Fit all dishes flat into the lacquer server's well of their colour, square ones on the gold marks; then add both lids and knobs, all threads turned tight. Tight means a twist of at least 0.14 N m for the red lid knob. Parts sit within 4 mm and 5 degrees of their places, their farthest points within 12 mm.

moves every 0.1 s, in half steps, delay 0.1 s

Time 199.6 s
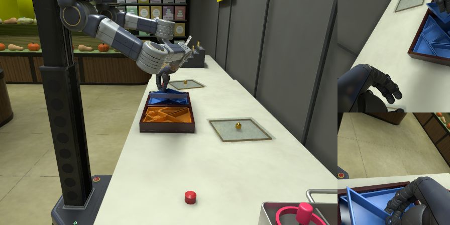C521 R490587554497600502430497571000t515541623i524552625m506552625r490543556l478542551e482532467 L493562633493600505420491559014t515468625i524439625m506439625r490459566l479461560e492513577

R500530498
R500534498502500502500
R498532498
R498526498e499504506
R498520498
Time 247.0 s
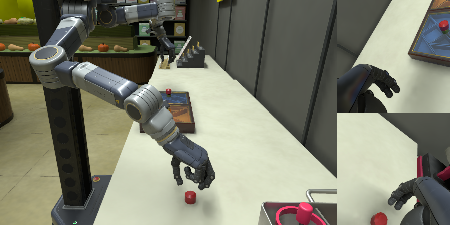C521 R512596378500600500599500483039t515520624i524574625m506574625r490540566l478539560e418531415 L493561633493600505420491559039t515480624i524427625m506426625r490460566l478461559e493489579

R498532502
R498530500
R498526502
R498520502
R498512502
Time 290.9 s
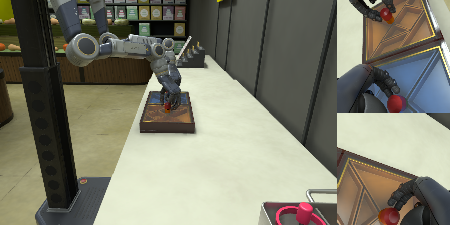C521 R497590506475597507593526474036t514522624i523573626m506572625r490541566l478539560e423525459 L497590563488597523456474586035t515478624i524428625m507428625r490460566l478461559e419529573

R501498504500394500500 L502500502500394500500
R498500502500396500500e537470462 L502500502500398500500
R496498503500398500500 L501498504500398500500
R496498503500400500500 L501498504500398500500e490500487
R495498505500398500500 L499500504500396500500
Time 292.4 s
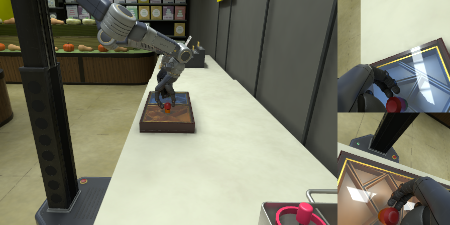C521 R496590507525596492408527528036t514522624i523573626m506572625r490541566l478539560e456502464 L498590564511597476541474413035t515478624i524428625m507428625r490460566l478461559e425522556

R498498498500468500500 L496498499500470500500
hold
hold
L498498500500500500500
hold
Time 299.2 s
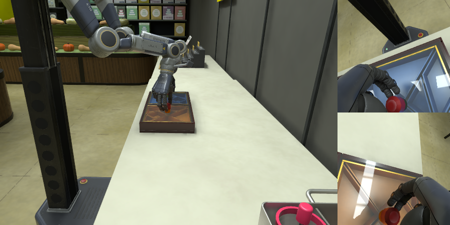C521 R496590506509597524466525409035t515522624i524572626m506572625r490541562l478540556e437521477 L497590564524597511588474540035t515478624i523429625m506428625r490459562l479461557e437522578

R502498498500388500500r500500502 L499498496500390500500r500500502l500500502
R504498499500388500500r500500502l500500502 L499498496500390500500
R502500502500388500500r500500502e466508458 L501498496500390500500r500500502
R500500502500390500500 L504500497500390500500
R503500504500390500500 L504500499500390500500r500501501
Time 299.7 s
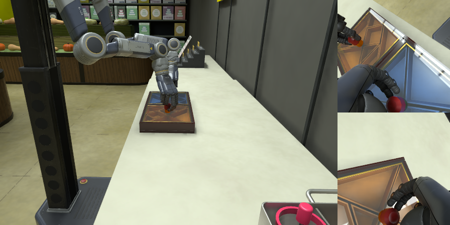C521 R496590506483597519564526428036t515522624i524572626m506572625r490541565l478540559e427525465 L497590563502597526508474596035t515479624i524428625m506428625r490459565l478461559e426527577

R501500504500388500500l501499501e487496461 L502500500502390500500
R501498504500388500500 L502500500502390500500
R501498504500390500500 L502498502500390498500
R499498504500392500500e531472459 L503498504500392498500
R499498504500394500500 L503500504500394500500e475502483
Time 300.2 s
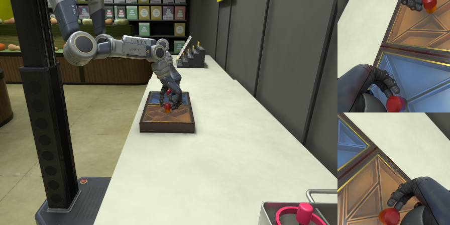C521 R497590507474596494594526521036t515522624i524572626m506572625r490541566l479539560e424523455 L497590563478597515420474554035t515479624i524428625m506428625r490460566l479461559e412531577

R496500503500394500500 L503500504500394500500e487498465
R496500503500394500500 L500500502500394500500
R496498503500394500500 L498500502500396500500
R495498505500392502500 L497500506500394500500
R493498505500390502500 L495498507500390500500e527488460
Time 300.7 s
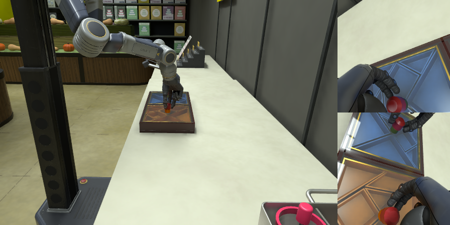C521 R497590506492596475531527591036t515522624i524572626m506572625r490541566l479539560e438513449 L498590563476597490412474461035t515479624i524428625m506428625r490460566l479461559e409531571

R492498503500388500500 L495498505500390500500
R492498501502388500500 L494498503500390500500
R492498499502388502500 L494500503500388500500
R494498499500388500500e543470548 L494500503500388500500
R494498499500390500500 L492498503500390500500
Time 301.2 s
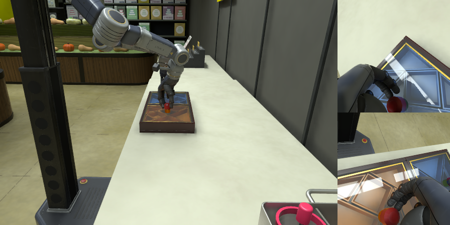C521 R497590507517597481435526571036t515522624i524572626m506572625r490541566l479539560e451506459 L498590564498597474491474404035t515479624i524428625m506428625r490460566l479461559e418526560

R495498497500390500500 L492498501500390500500
R495498495500402500500 L494498499500404500500
R495498497498446500500 L496498501500446500500
R496498501498484500500
R498498500500498500500
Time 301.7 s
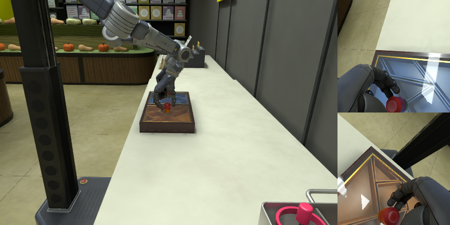C521 R496590507526597501404526496036t515522624i524572626m506572625r490541566l479539560e457501467 L498590564518597482568474432035t515479624i524428625m506428625r490460566l479461559e430519553

hold
hold
L498498500500500500500
Rt500502500i500497500m500498500 Lt500498500m500501500
Rt500510500i500489500m500490500 Lt500490500i500509500m500509500
Rt500512500i500488500m500488500 Lt500488500i500511500m500511500
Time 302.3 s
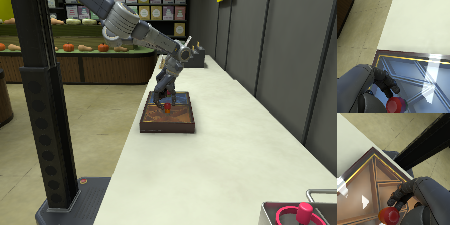C521 R496590507526597501404526495035t515522624i524571626m506572625r490541566l479539560e457501468 L498590564518597482569474432035t515478624i524428625m506428625r490460566l479461559e430519553

Rt500506500i500498499m500495500 Lt500495500i500511500m500510500
Rt501505498i499497498m500501498l500501499 Lt501496499i500498500m500501499
R498500500t501511496i498495497m500500497r500500497l500500497 Lt501487496i499499499m500504497r500500498l500500498
Rt501514496i498493498m500497498 Lt502479493i499502498m499506496r500500497l501500497
Rt501512496m500496498r500500497l501500497 Li499506498
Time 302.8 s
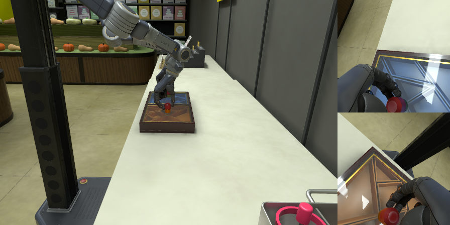C521 R496590507526597501404526495026t515526624i524567625m506567625r490541565l479539559e457501468 L498590564518597482569474432025t515474625i524434625m507433625r490460566l478461559e430519553

Rt502514497i499491498m500494499r500500497l501501497 L496500501500502500500t501481494i499509498m499512496r500500497l501499498
R496498503500534498500i499490498e501498494 L498500500500534500500r500500497l501500498
R499500504500580498500r500500497l500500498 L500500502500578498500t501483495i499508498l500500498
R501500504502606500500t502515496i499491498r500500497l500500498 L502500502500604498500t500483495m500510497r500500497l500500498e448530521
R500500502502612500500l500500498 L502500500500610500500t500481495m500510497l500500498
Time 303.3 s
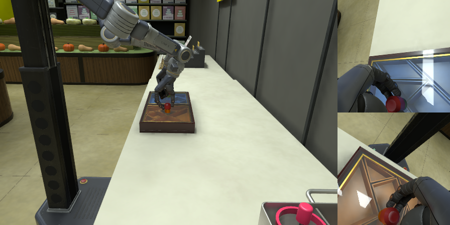C521 R496590507525596493406526523025t515527624i524566626m506566625r490541560l479540555e456502465 L498590564512597477546474415023t516472624i523435625m506433625r491460561l479460555e426521555

R502502502500612498500t503518495i498491498m499494498r500501497l500501498 L504500497500612500500t500480494r500499497l500499498
R504500501500612498500t503520494i498490497m499493497e461526455 L502500498500612500500l500499498
R504500499500610500500t504520494i498489497l500501499 L502500498498610500500t500480494
R504502499500610500500t503519495r499501499l500501499e454526462 L501500496498610500500r499499499l500499499
R504502497500610498500t503518495i498490497m500494498 L501500496500610498500
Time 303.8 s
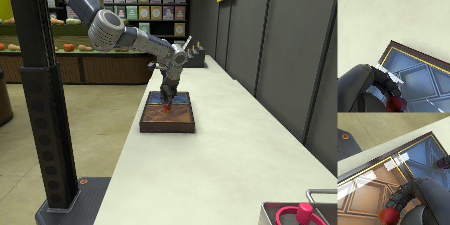C521 R497590507506597475475526593024t514527624i524566626m506565625r490541557l479541552e446509453 L498590563485597478448474419023t516472624i523435625m506433625r491459557l479459552e413529565

R502500498500608498500t503520494i498489497r499501499l500501499 L499500496500608498500
R501500496500608500500r500501499 L497500496498606500500t499481494m500511496r500499499
R501502496500606500500 L497500496500606500500t499484495i499505498m500509496e505502523
R499502496498606500500t503519494 L497500496500606500500t499480494i499507498m500511496r500499499e517500532
R499500496498606500500 L495502497500606500500r500499499
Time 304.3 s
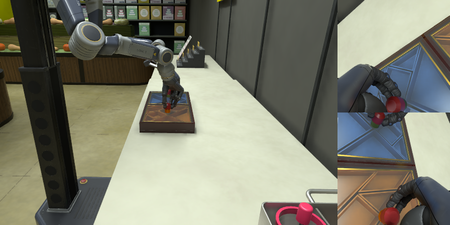C521 R497591506482597482568526569024t515527624i524566626m506565625r490543556l478542551e431518449 L498590563474597501403474504023t515472624i523436625m506433625r490458556l478459551e409531574

R499500496498608500500 L494500499500606500500
R497500494498610500500e481522541 L494500499500610500500
R495500495498612500500 L494500499500612500500
R495502495498612500500 L494500499500612500500
R494502497500612500500e528498539 L492500501500612502500
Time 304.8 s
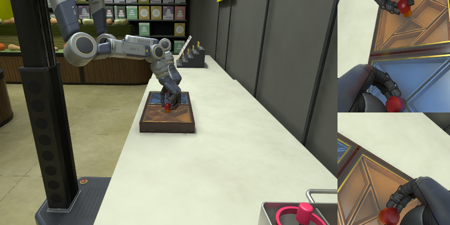C521 R497591506475597507594526476024t515527624i524566626m506565625r490543556l478542551e423525459 L497590563488597523454474585023t515472624i523436625m506434625r490457556l478458551e418530577

R492500497500612500500 L492500501500612502500
R492500499500612502500 L494500503500612502500
R492502499500612502500t502517495i498490497m500495498 L494500503500610500500
R492500501500612502500t503518495i498489497m500494498e545480544 L494500503500610500500
R492500501500612500500t503520494e544478540 L495500505502612500500
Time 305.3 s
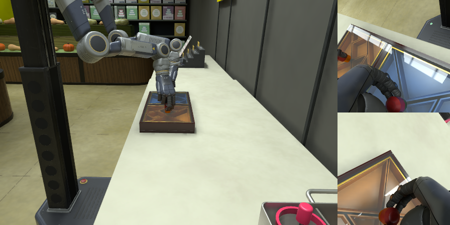C521 R496591506495597525523526406024t515527624i524566626m506565625r490543556l478542551e431524471 L497591564514597521552474581023t514473624i523436624m506434625r490457556l478458551e432525578

R492500503500612500500 L497500505502612500500
R492500503502612500500 L497500505502612502500
R494500503502590500500 L496500503500590502500
R496500503500544502500 L496500501500544500500
R496500501 Li500505499
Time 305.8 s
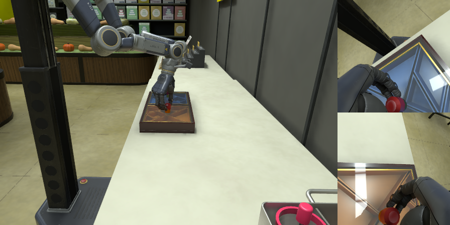C521 R496591507519597518433526431024t515527624i524566626m505565625r490543556l478542551e439519480 L497591564526597500597474499023t514473624i523436624m506434625r490457556l478458551e439521579

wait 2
Rt501511497i499494498m500497499 Lt500489497i499503499m500506498
Rt500501500i500499500m500499500 Lt500499500i499500500m500501500
Rt500499500i500501500m500501500 Lt500501500i500498500m500499500
Rt500498500i500503500m500503500 Lt500502500i500497500m500497500
Rt500497500i500504500m500504500 Lt500503500i500496500m500496500
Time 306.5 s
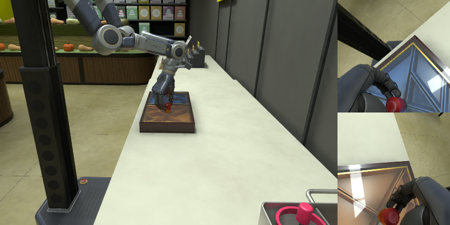C521 R496591507518597517429525434027t515525624i524567626m505566625r490543556l478542551e440519481 L497591564526597499597474495026t514475625i523435625m506433625r490457556l478458551e439521579

Rt500497500i500504500m500505500 Lt500504499i500495500m500495500r500501502l500501502
Ri500503500m500503500 Li500496500m500497500r500501504
Ri500502500m500502500r500500503l500499503 Lt501502500i500497500l500502505
Rr500499503 Lr500501506l500501503
Rm501501501r500498507l501498506 Li500499500
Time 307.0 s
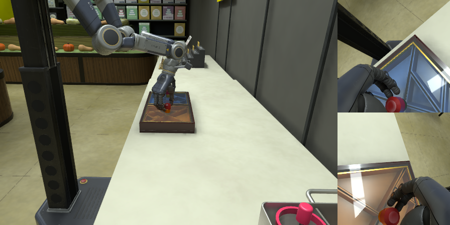C521 R496591507518597517430525434035t515522624i524572626m506571625r490542557l478541552e440519481 L497591564526597499596474495035t515479624i523429625m506428625r490458560l478460555e439521579

R500498498500480498500r500499503l500499504 L498498498500480500500t500499500r500500503l501500502
R501496496500434498500r500500502l500500503 L497496496500434500500r500500502
R501496496500400500500r500500502l500500502 L499496494500400500500r500500502
R501498496500390500500r500500503e478514461 L499498494500390500500l500500502
R502498498500390500500r500500502 L497498494500390498500
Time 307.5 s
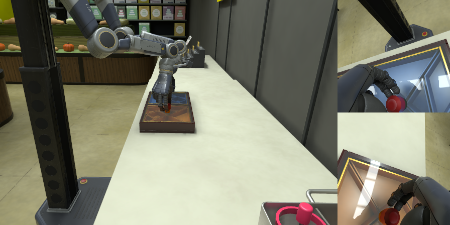C521 R496590506507597525475526407036t515521624i524572626m506572626r490541562l478540557e437521477 L497590564522597512585474546035t515479624i523429625m506428625r490459565l479461557e438522579

R502498500500390500500r500500502l501500501 L499498496500390498500r500501501l500500502
R502500500500388500500 L501498496500390500500
R502500500498388500500e470508456 L501498496500390500500
R502500502498388500500r500499501l500499501 L502500498500390500500
R503500504500388500500 L504500499500390500500
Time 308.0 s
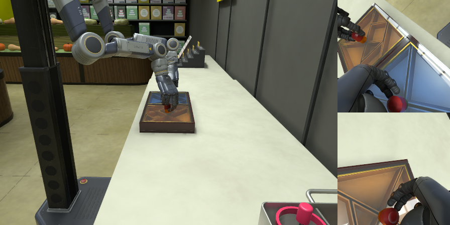C521 R496590506481597517570525433036t515521624i524572626m507572626r490541565l479540559e427525465 L497590563500597526501474597035t515479624i523429625m506428625r490460566l479461560e427527578

R501498506500390500500e485498462 L504500499500390500500
R501498504500390500500 L502500500500388500500
R500498502500390500500 L502498502500390500500
R499498504500392500500e530470457 L503498504500392500500
R499500504500392500500 L502498502500394500500e473502484
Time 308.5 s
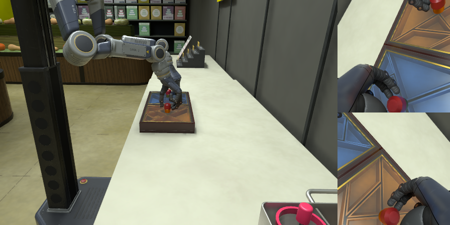C521 R497590506475597492592526529036t515521624i524572626m507572626r490540566l478539560e424523455 L497590563477596513416474548035t515479624i523429625m506428625r490460566l479461560e413531577

R498500502500394500500 L502500502500394498500e482500470
R496498503500394500500 L499500504500394500500
R495498505500394502500 L497500506500394500500
R495498505500392502500 L497500506500394500500
R495498505500390500500 L497500505500392500500
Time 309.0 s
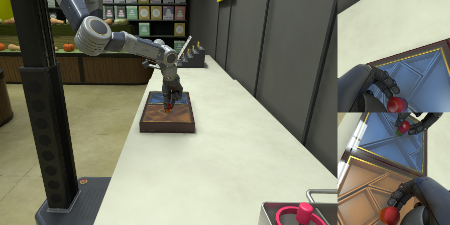C521 R497591507494596474524527593036t515521624i524572626m507572626r490540566l478539560e438513448 L498590563477597488415474454035t515479624i523429625m506428625r490460566l479461560e409531573

R492498503500390500500m500501500 L497498505500388500500
R492498501500388500500 L497498505500388500500e543480449
R492498499500388500500 L494498503500388500500
R494498499500388502500 L492498501500388500500
R494498497500388502500e537472551 L492498501500390500500
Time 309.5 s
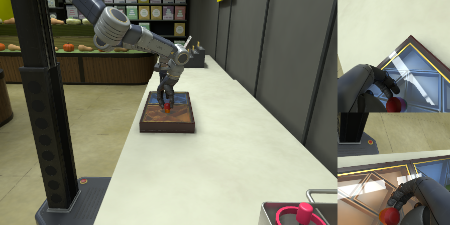C521 R496591507519596482429527566036t515521624i524572626m507573626r490540566l478539560e451506458 L498590564500597474499474403035t515479624i523429625m506428625r490460566l479461560e418527562

R494498497500388500500 L494500501500390500500
R495498497500400500500 L494500501500400500500
R498498498500442500500 L494498499500442500500
R498498498500482500500 L496498501500482500500
R496498501
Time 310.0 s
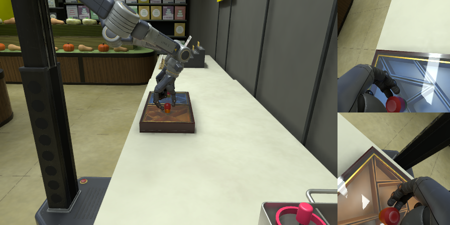C521 R496591507526597501404526495036t515521624i524572626m507573626r490540566l478539560e457501467 L498591564518597482568474432035t515479624i523429625m506428625r490460566l479461560e430520554

L498498500
hold
Rt500501500i500498500m500498500 Lt500499500i500499500
Rt500509500i500490500m500490500 Lt500491500i500507500m500509500
Rt500512500i500487500m500487500 Lt500488500i500510500m500511500
Rt500506500i500494500m500495500 Lt500489500i500510500m500511500
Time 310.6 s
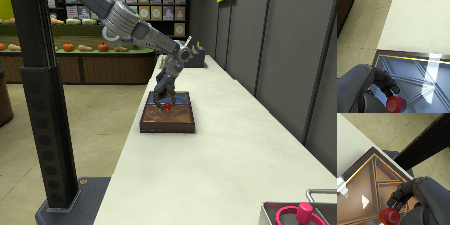C521 R496591507526597501404526495032t515523624i524570626m507570626r490540566l478539560e457501467 L498590564518597482568474432032t515477624i523429625m506430625r490460566l479461560e430520554

Rt501509497i499497498m499498497r500500499l501500499 Lt501495499i500499500m500502499
Rt502520493i498493496m499494495r500500497l501500497 Lt501484495i499502499m500507496r500500498l500500498
Rt503529489i498487495m499489494 Lt502474490i499507497m500512494r500500497
Rt503527490r500500497 Lt501481494i499505498m500510496l501500497
Ri498485496m500487496r500500497l501501497 Lt501480494i499508498m499513496r500500497
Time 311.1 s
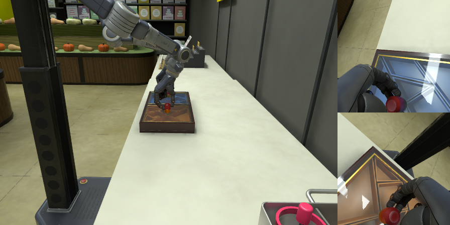C521 R496591507526597501404526495023t515528624i524566625m506566624r490540563l479539557e457501468 L498590564518597482568474432023t516472624i523435625m506432625r490460564l478461558e430520554

R496498503500530500500 L496500503500528500500r500500497l501499498
R499500504500576498500r500500497e492506483 L501500504498574500500r500500497l500500498
R501502504500602498500t503527490r500501497l500500498 L503502504498604500500t501478493r500500497l500500498
R503500504500610498500 L504502499500612498500t501475492i499508498m500513495r500500497l500500498
R502500502500612498500m499488495r500501498l500500498e467524452 L502500500500612498500t501472490i499509497m500514494l500499498
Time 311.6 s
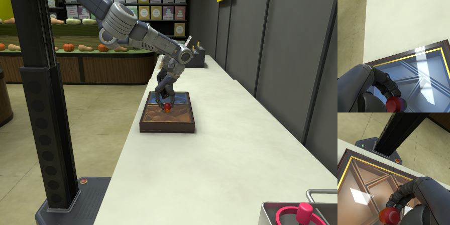C521 R496591507523597489412526540023t515527624i524566625m506565625r490540559l479540554e455503464 L498591564507597475529474408022t516472625i523436625m505434625r490460560l479460555e424523558

R504500501500612498500 L502502500500612500500t501471489i499510497m500515494r500499498l500499498
R504500501500612500500 L502502498500610500500t500471489l500499498
R504500499500612498500r499501499l500501499e454526458 L501500496498610500500
R504500497500610498500 L501502496498610500500r499499499
R504500497500608500500 L499502496498608498500
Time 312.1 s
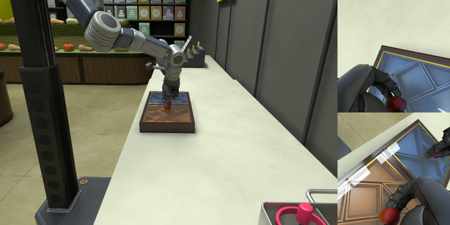C521 R497591507502597474494526596023t515527624i524566625m506565625r490541557l479540552e444510451 L498591563481597482433474430021t516472625i523437625m505434625r491459557l479459552e412530569

R502500500500606500500r500501499l500501499e441542500 L499500496498606498500
R502500498498606500500 L499500496498606498500t500471489r500499499l500499499
R499500496498606500500 L497500496498606498500e514500528
R499500496498606500500 L496502499500606500500
R497500496498608500500 L494502501500608500500t499473490i499509497r500499499e534496515
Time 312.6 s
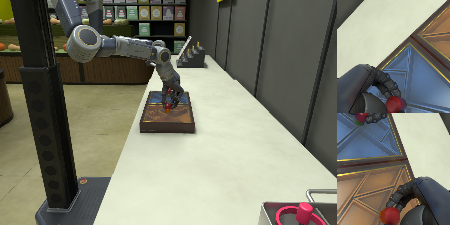C521 R497591506479597486579526555023t515528624i524566625m506565625r490542556l478542551e428520451 L498591563475597506406474521021t516472625i523437625m505434625r490458556l478458551e409531577

R497500494498610500500 L494502499500610500500t499471489
R495502495498612500500 L494502499500610500500
R495502495498612500500 L494502501500612502500
R494500497500612502500e529496536 L494502501500612502500
R494500497500612502500 L494502501500612500500
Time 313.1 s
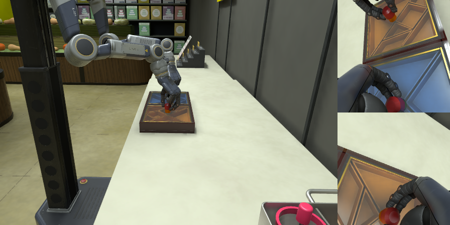C521 R497591506477597511587525458023t515528624i524566625m506565625r490542556l478542551e423526462 L497591563493597525471474592021t516472625i524437624m505434625r490457556l478458551e421529579

R494502497498612500500 L494500503500612500500
R492500499500612500500m500489496r500501500 L494500503502612502500
R492500501502612500500e544482540 L494502503502612502500
R492500501502612502500 L495502505502612502500
R494500501502610502500 L497500505502612502500
